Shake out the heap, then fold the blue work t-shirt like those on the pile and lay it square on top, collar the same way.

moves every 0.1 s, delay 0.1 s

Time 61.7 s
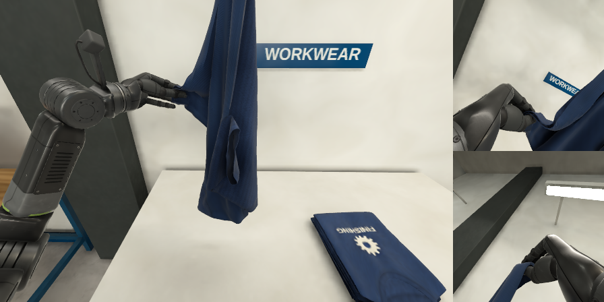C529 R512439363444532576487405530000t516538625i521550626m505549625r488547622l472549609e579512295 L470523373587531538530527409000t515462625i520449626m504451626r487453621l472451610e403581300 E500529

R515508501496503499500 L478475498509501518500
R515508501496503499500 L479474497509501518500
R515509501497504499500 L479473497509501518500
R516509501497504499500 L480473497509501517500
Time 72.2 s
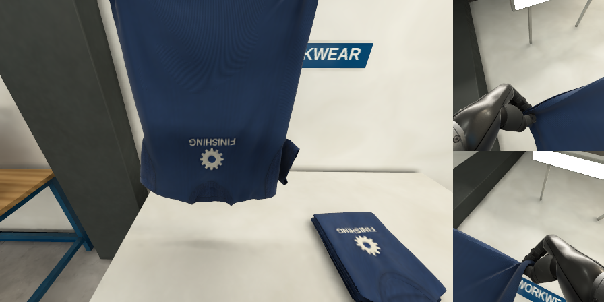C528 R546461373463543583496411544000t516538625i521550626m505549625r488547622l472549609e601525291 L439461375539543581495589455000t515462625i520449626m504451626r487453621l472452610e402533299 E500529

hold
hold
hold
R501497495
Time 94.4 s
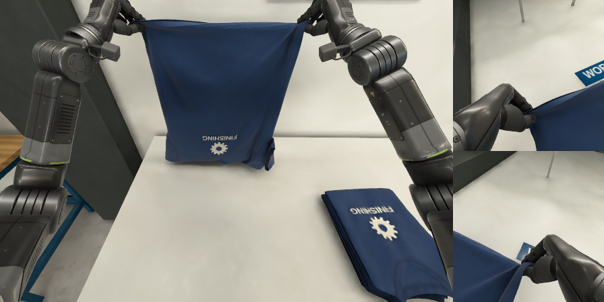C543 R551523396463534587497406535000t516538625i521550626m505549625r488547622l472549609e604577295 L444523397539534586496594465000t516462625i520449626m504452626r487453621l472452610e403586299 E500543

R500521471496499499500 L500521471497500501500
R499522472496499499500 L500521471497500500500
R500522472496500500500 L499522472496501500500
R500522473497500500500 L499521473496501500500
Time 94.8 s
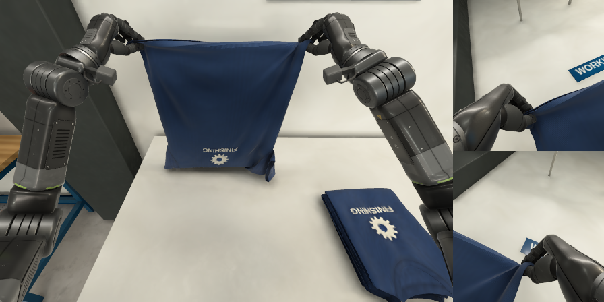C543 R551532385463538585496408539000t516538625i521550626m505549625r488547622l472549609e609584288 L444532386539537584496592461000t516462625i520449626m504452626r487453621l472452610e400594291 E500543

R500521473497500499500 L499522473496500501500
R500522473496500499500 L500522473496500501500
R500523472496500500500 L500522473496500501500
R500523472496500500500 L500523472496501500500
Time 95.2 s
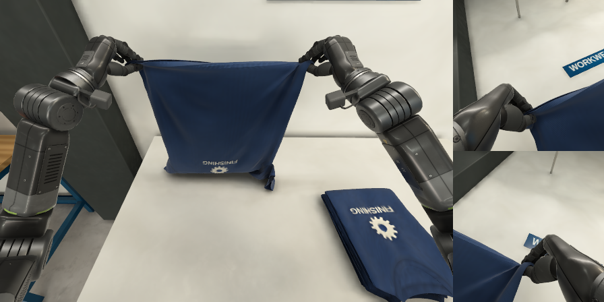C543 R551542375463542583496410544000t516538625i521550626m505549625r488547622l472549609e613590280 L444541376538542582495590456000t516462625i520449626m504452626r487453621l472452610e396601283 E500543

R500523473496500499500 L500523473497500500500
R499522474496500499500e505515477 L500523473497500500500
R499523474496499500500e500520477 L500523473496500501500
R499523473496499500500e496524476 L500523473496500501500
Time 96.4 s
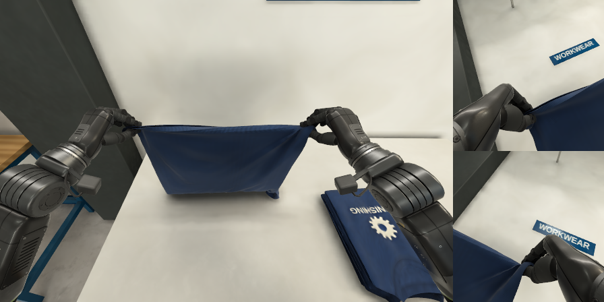C543 R551570345464554576495417556000t516539625i521550626m505548625r488547622l472549609e613610250 L443570346538553576494583445000t516462625i520449626m504452626r487453621l472452610e391616249 E500543

R500512488498500500500 L500512488498500500500
R500508492 L500509492
R500504496 L500505496
R500502499
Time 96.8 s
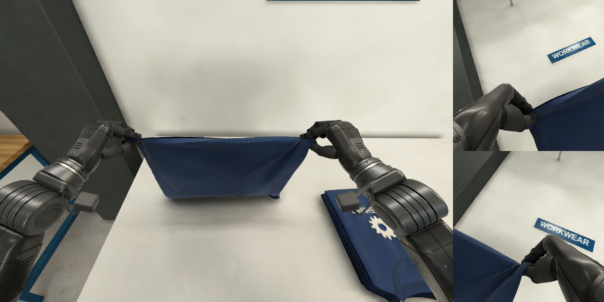C543 R550574341464555575495418557000t516539625i521550626m505548625r488547622l472549609e612613243 L444574341538555574494582443000t516462625i520449626m504452626r487453621l472452610e391617241 E500543

hold
hold
hold
hold
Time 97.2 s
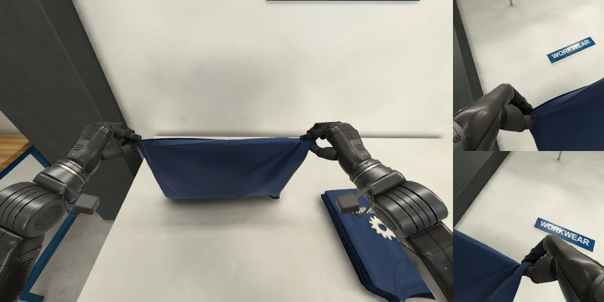C543 R550574340464555575495418558000t516539625i521550626m505548625r488547622l472549609e612613242 L444574341538555574494582443000t516462625i520449626m504452626r487453621l472452610e391617240 E500543

L500500502
hold
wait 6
R500500501 L500500502
R500500502 L500500503 B499500500
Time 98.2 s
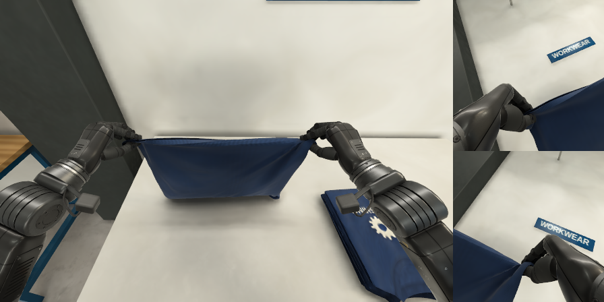C543 R550574340464555575495418558000t516539625i521550626m505548625r488547622l472549609e612613242 L444574341538555574494582443000t516462625i520449626m504452626r487453621l472452610e391617240 E500543

R501500504 L500499504 B497500500
R501499504 L499499504 B496500500
R500499504 L499499504 B495500500
R500499505 L500500505 B494500500
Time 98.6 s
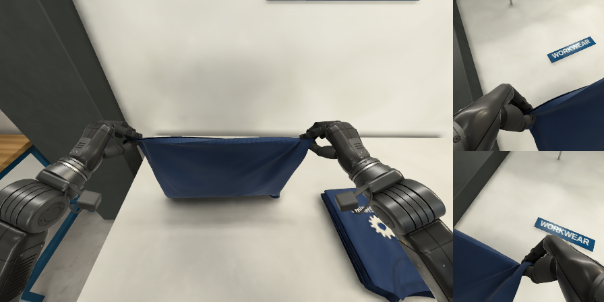C543 R551574342464555575495418558000t516539625i521550626m505548625r488547622l472549609e612613243 L443574343538555574494582443000t516462625i520449626m504452626r487453621l472452610e391617241 E500543

R500500508 L500499507 B493500500
R501499508 L500499508 B492500500
R501499509 L500499510 B492500500
R501499510 L500500510 B491500500
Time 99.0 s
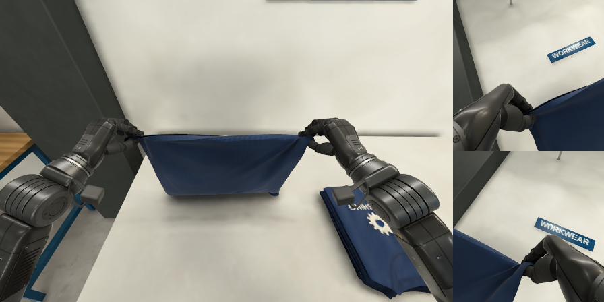C543 R551574344464555575495418558000t516539625i521550626m505548625r488547622l472549609e611613246 L444575346538555574493582443000t516462625i520449626m504452626r487453621l472452610e391617244 E500543

R500499511 L500499511 B490500500
R500499512 L500499512 B488501500
R500499512 L500499512 B488501500
R500499513 L500499512 B487500500
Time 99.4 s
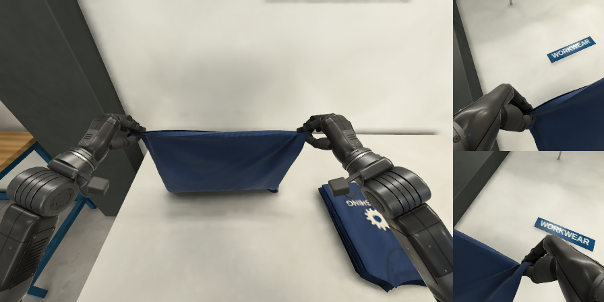C543 R551575348464555575495419558000t516539625i521550626m505548625r488547622l472549609e611613248 L444575349538555574493582443000t516462625i520449626m504452626r487453621l472452610e392617247 E500543

R500499514 L499499514 B487500500
R502499515 L501499515 B486500499
R501499515 L500499515 B486500499
R501499516 L500500516 B485500500
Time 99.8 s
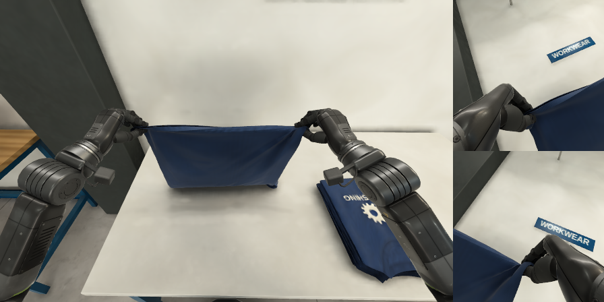C543 R551574355464555575495419558000t516539625i521550626m505548625r488547622l472549609e610612254 L444575356538555574493582443000t516462625i520449626m504452626r487453621l472452610e392616253 E500543

R500499516 L500499516 B484500500
R501499517 L500499516 B483500500
R501499516 L500498516 B483501500
R501499516 L500499517 B483501500
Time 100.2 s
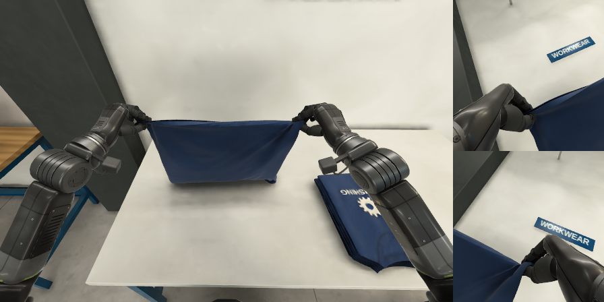C543 R551575361464555575495418558000t516539625i521550626m505548625r488547622l472549609e609611259 L444575362538555574493582443000t516462625i520449626m504452626r487453621l472452610e393615258 E500543

R500499518 L500499518 B483500500
R500499518 L500499518 B483500500
R501499519 L501499518 B482500500
R501499518 L500499518 B482500500
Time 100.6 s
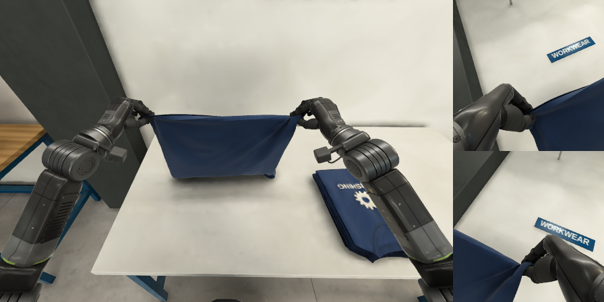C543 R551575368464555575495419558000t516539625i521550626m505548625r488547622l472549609e608610264 L444575369538555574493582443000t516462625i520449626m504452626r487453621l472452610e395614264 E500543

R501498517 L499499517 B482500500
R501498517 L500498517 B482501500
R500499518 L500498518 B482501500
R500499518 L500498518 B482500500
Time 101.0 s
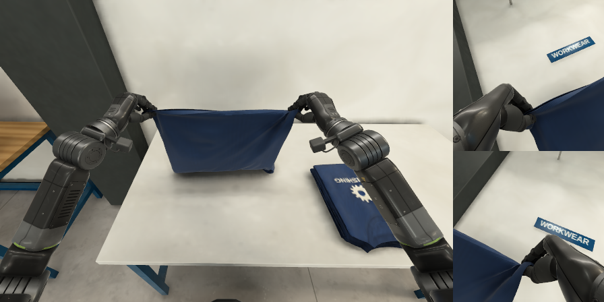C543 R551575376464556575495419558000t516539625i521550626m505548625r488547622l472549609e607608269 L444575377538555574493582443000t516462625i520449626m504452626r487453621l472452610e396612269 E500543

R500499518 L500499518 B482500500
R501499517 L501499517 B482500500
R501498516 L500498516 B483500499
R501498516 L499498517 B483500499
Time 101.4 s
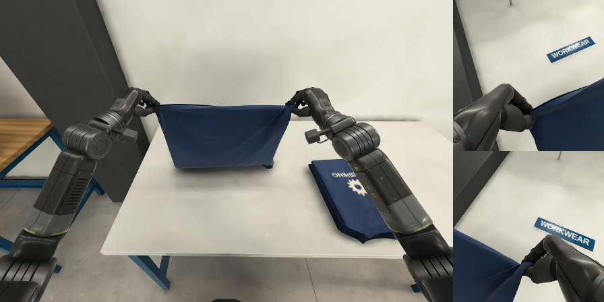C543 R551575383464555575495419558000t516539625i521550626m505548625r488547622l472549609e605606274 L445575384538555574493582443000t516462625i520449626m504452626r487453621l472452610e397610274 E500543

R501498517 L500499517 B484501500
R501499516 L500499516 B484501500
R500499516 L500499515 B484500500
R500498514 L500498514 B485500500
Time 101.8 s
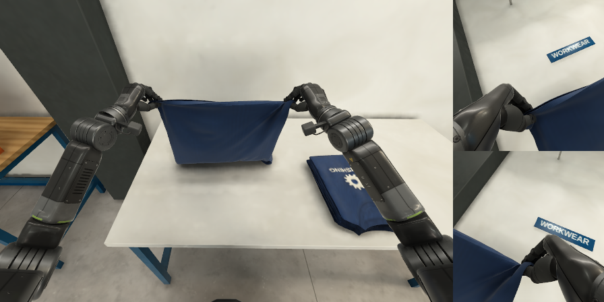C543 R552575390464555575495419558000t516539625i521550626m505548625r488547622l472549609e604604279 L445575391538555574493582443000t516462625i520449626m504452626r487453621l472452610e399607279 E500543

R501498513 L501498513 B486500500
R501498513 L500499513 B486500500
R501499513 L499499513 B487500500
R501499512 L500498512 B487500500
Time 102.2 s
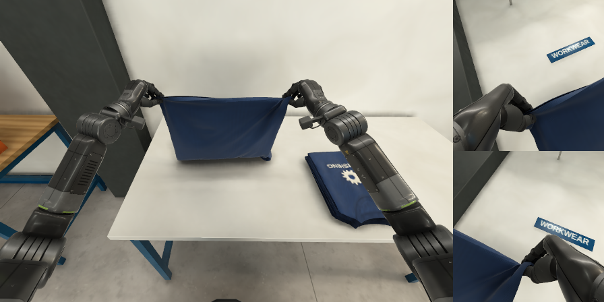C543 R552575396464556575495419558000t516539625i521550626m505548625r488547622l472549609e603601283 L445575397538555574493582443000t516462625i520449626m504452626r487453621l472452610e400605283 E500543

R500498511 L500498511 B488500500
R500499510e494497508 L500498510 B489500500
R500498509 L500499509 B490501500
R501499509 L500499509 B491501500
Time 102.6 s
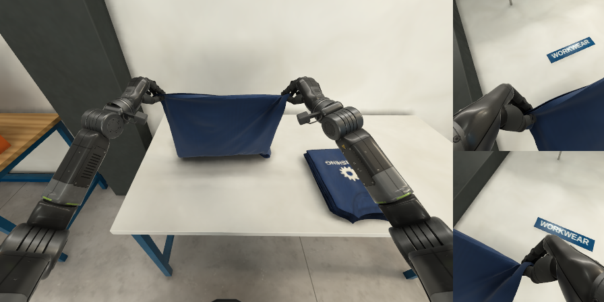C543 R552575400464555575495418558000t516539625i521550626m505548625r488547622l472549609e601599285 L445575401538555574493582443000t516462625i520449626m504452626r487453621l472452610e401603286 E500543

R500498507 L500499507 B492500500
R500498506 L499498506 B493500500
R501499505 L500498505 B493500500
R501499504 L500498504 B494500500
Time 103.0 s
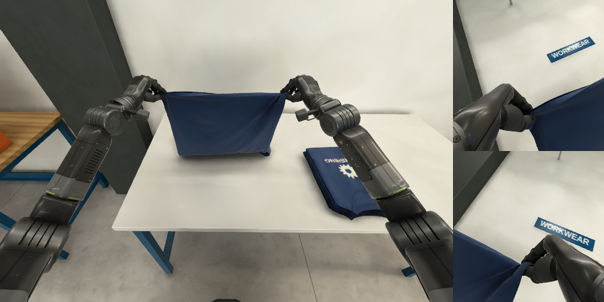C543 R552575404464555575495419558000t516539625i521550626m505548625r488547622l472549609e600598288 L445575405538555574493582443000t516462625i520449626m504452626r487453621l472452610e402601288 E500543

R500498503 L500499503 B496500500
R500498503 L500499502 B497500500
L500499502 B498500500
hold
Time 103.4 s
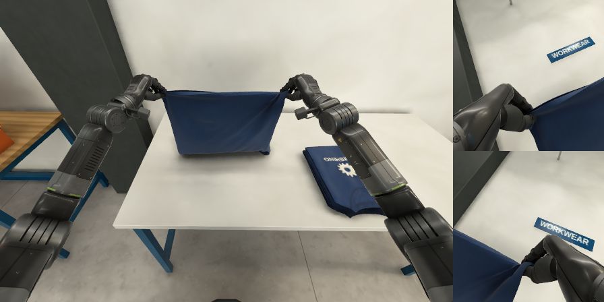C543 R552575406464555575495418558000t516539625i521550626m505548625r488547622l472549609e600597289 L445575407538555574493582443000t516462625i520449626m504452626r487453621l472452610e402599289 E500543

R501499499
hold
hold
R500498498
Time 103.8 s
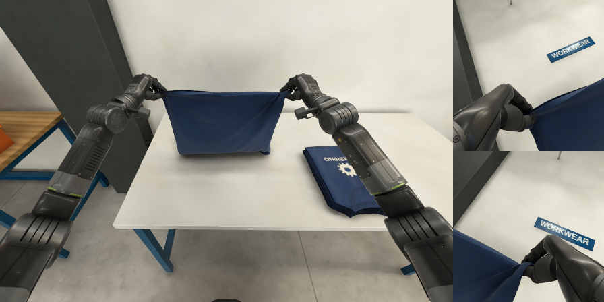C543 R552575406464555575495419558000t516539625i521550626m505548625r488547622l472549609e600596289 L445575407538555574493582443000t516462625i520449626m504452626r487453621l472452610e402599289 E500543

hold
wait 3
R500501496 L500501496
R500504493 L500504492
R500509487 L500509487
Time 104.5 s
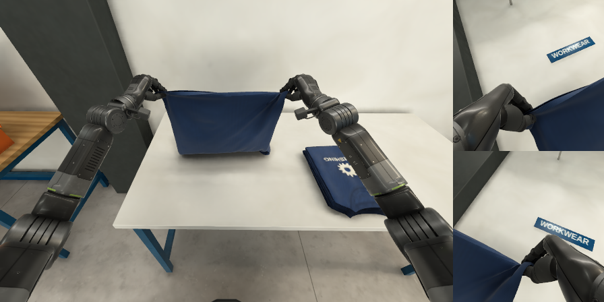C543 R552575405464555575495419558000t516539625i521550626m505548625r488547622l472549609e600597288 L445575406538555574493582443000t516462625i520449626m504452626r487453621l472452610e402600289 E500543

R500513483 L500514483
R500519478 L501519478
R501522475499500500500 L501522474499500500500
R501525473 L501525472
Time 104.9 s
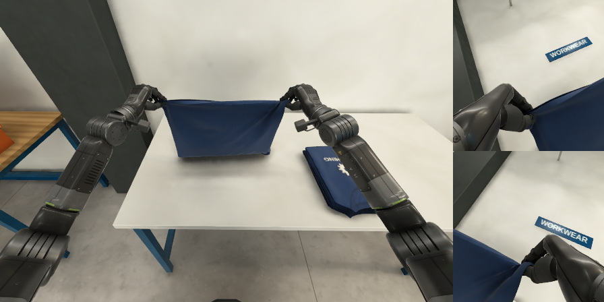C543 R552581399464555575495419558000t516539625i521550626m505548625r488547622l472549609e600602283 L445582399538555574493582443000t516462625i520449626m504452626r487453621l472452610e401605283 E500543

R500526472499500500500 L500525472499500500500
R500526472499500500500 L500526473498500500500
R500526473498500500500 L500527473
R500527473 L500527473498500500500
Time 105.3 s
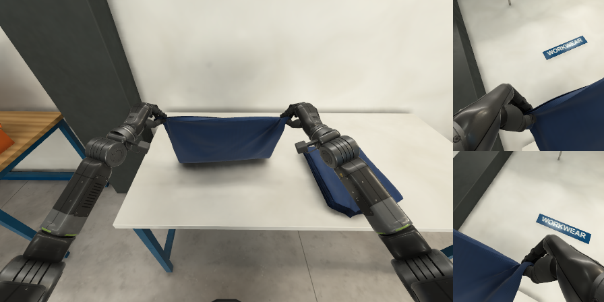C543 R552592388464557574495419559000t516539625i521550626m505548625r488547622l472549609e601610273 L445592389537557573494580441000t516462625i520449626m504452626r487453621l472452610e400612273 E500543

R500527473498499499500 L500527473498500500500
R500527473498499500500 L500526473
R500526474498500500500 L500527473499500500500
R499528473 L500527473499500500500
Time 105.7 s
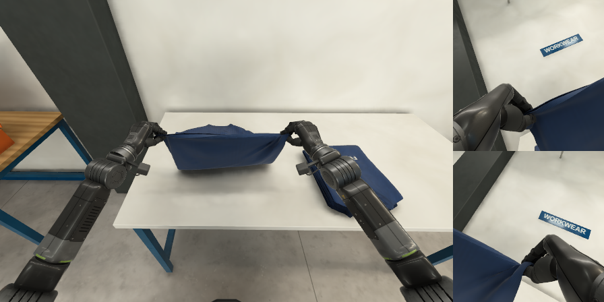C543 R552603378464559572494421561000t516539625i521550626m505548625r488547622l472549609e602615262 L445603379537558572494579439000t515462625i520449626m504452626r487453621l472452610e400618262 E500543

R499527474 L500527474
R500528474 L500528474
R501528474 L500529474
R500528474 L500529475
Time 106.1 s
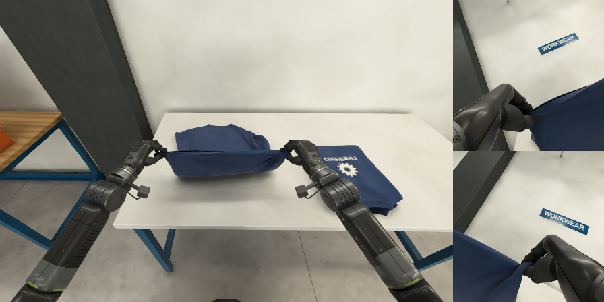C543 R552614369464559572495422562000t516539625i521550626m505548625r488547622l472549609e601620251 L445614369537559572494579439000t515462625i520449626m504452626r487453621l472452610e399622250 E500543

R500528475 L500528475
R500529476 L500528475
R500530476 L500529475
R500530476 L500530476
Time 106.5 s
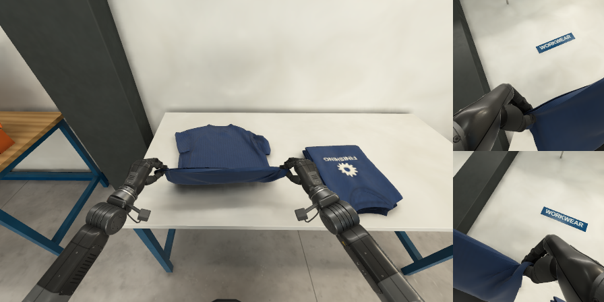C543 R551624360464559572495421562000t516539625i521550626m505548625r488547622l472549609e599624239 L445624361537559572494579439000t515462625i520449626m504452626r487453621l472452610e399623239 E500543

R500530477 L500531477
R500530477 L500531478
R500530478 L500531478
R500531478 L500531478
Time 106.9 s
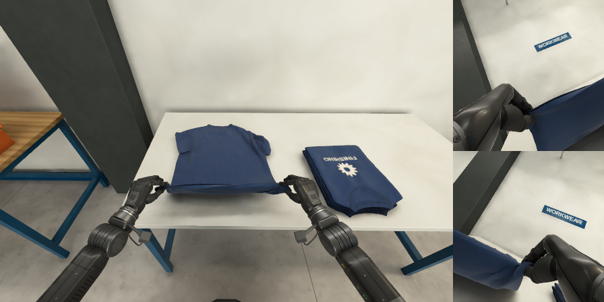C543 R551637350464559572494421562000t516539625i521550626m505548625r488547622l472549609e596625229 L445637351537559572494579439000t515462625i520449626m504452626r487453621l472452610e399622230 E500543

R500531478 L500531478
R500531479 L500531479
R500531480 L500530480
R500527484 L501527483
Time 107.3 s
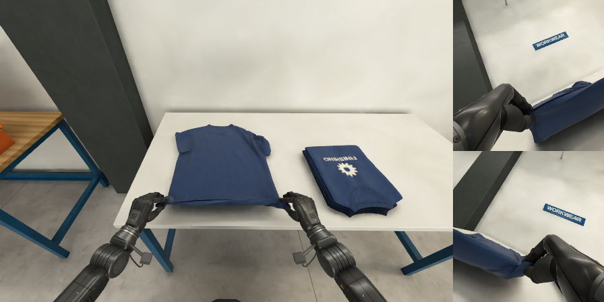C543 R551649341464559572495421562000t516539625i521550626m505548625r488547622l472549609e594625221 L445649342537559572494579439000t515462625i520449626m504452626r487453621l472452610e399622224 E500543

R500523487 L500523487
R501517491 L500517491
R501511494 L500511495499500500500
L500505498
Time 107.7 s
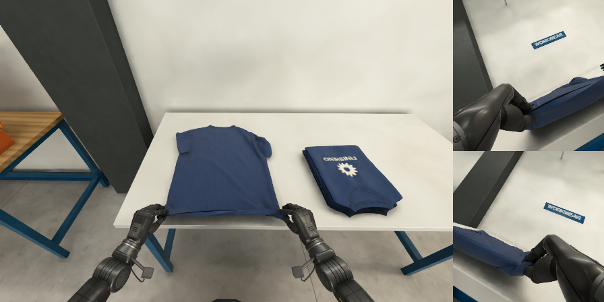C543 R551657336464559572495421562000t516539625i521550626m505548625r488547622l472549609e593625218 L445658337537559572494579439000t515462625i520449626m504452625r487453621l472452610e399621221 E500543

R500502500
hold
L500500501
hold
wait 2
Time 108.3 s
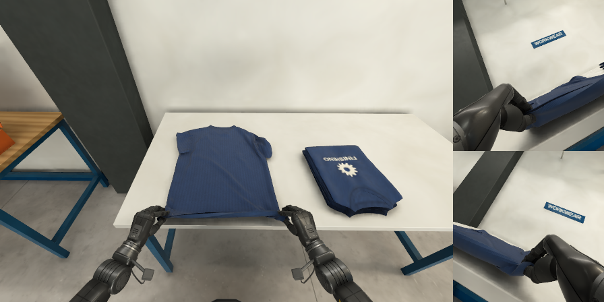C543 R551658336464559572495421562000t516539625i521550626m505548625r488547622l472549609e593625217 L445659336537559571494578438000t515462625i520449626m504452625r487453621l472452610e399621221 E500543

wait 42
R501503498501500499500 L500502499501500501500
R501506495503501499500 L500506496503499501500
R500511490505502499500 L499511491505498502500
R500514487507503499500 L499515487507497502500
R500516484508504498500 L499516485508496502500
